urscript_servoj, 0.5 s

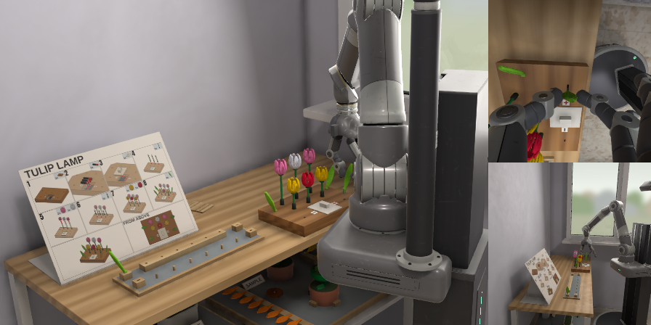R joints 71 16 11 117 -20 59 128, 276 -390 913, -3 3 -100, -94 34 4, 17, tips 0 -21 176, 30 98 175, 0 19 178, -30 98 175. Torso joints 676. Base. Camera -342 1381 1608, 45 -83 -33, -89 -46 -6
servoj([1.2321, 0.2724, 0.1944, 2.0411, -0.3519, 1.0257, 2.2256])
rq_move(226)
set_thumb([0.000, -0.021, 0.176])
set_index([0.030, 0.098, 0.175])
set_middle([0.000, 0.019, 0.178])
set_ring([-0.030, 0.098, 0.175])
set_torso([0.676])
set_base([0.000, 0.000, 0.0000])

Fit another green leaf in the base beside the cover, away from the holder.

servoj([1.2443, 0.2800, 0.1993, 2.0473, -0.3379, 1.0099, 2.1825])
rq_move(252)
set_thumb([0.000, -0.018, 0.175])
set_index([0.030, 0.107, 0.170])
set_middle([0.000, 0.015, 0.177])
set_ring([-0.030, 0.106, 0.171])
set_base([0.000, 0.000, 0.0003])
